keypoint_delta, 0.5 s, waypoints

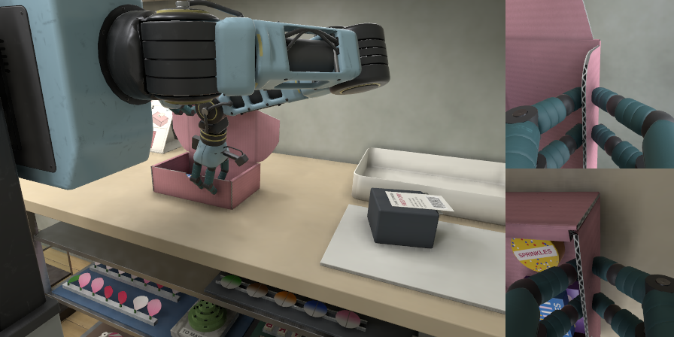R -104 319 790, -12 95 29, -46 20 -86, 0, tips 19 -5 130, 19 8 129, -19 8 130, -19 -5 129. L -157 134 938, 41 38 83, 17 -93 34, 0, tips 19 8 130, 19 -8 131, -19 -8 131, -19 9 131. Base. Camera 1223, 0 33 95, 100 -1 0

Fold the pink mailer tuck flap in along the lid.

R500500500500499500500499500t500519490i499468476m499463471r500532476 L499500500506476509497525491t500513501i500486500m500486499r500512501 B500500500
